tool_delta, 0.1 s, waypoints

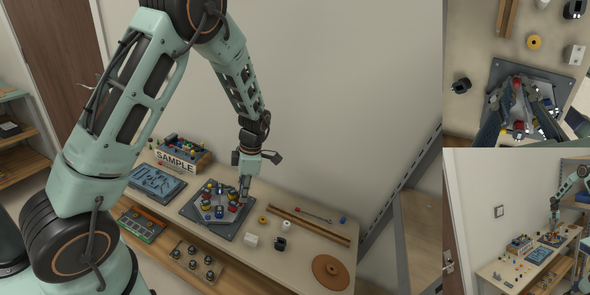R 106 557 549, 0 100 0, 0 0 -100, 21. Base. Camera 1467, 3 56 83, 100 -6 0

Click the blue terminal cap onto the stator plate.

R522502482500500501506
